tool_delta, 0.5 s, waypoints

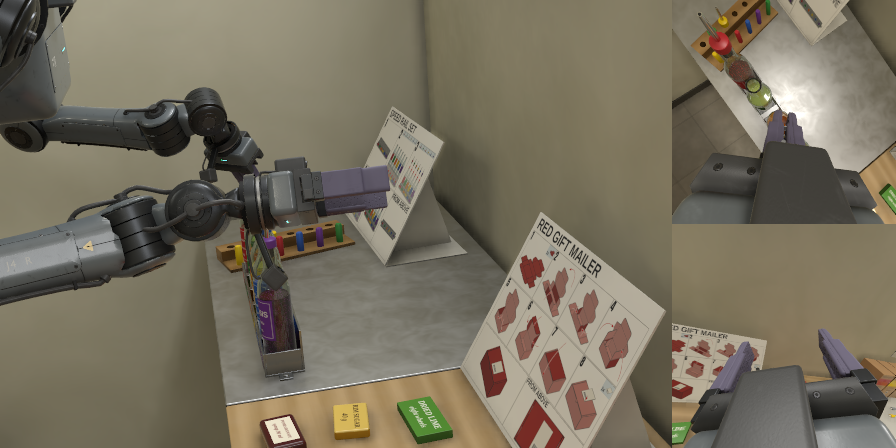R 19 325 1078, 100 -3 4, 2 -47 -88, 94. L -201 524 1805, 31 84 43, 82 -1 -57, 7. Base. Camera 788, -3 32 95, 100 9 0

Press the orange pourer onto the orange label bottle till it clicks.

R500502499500500500500 L499501502500499500515 B500500500
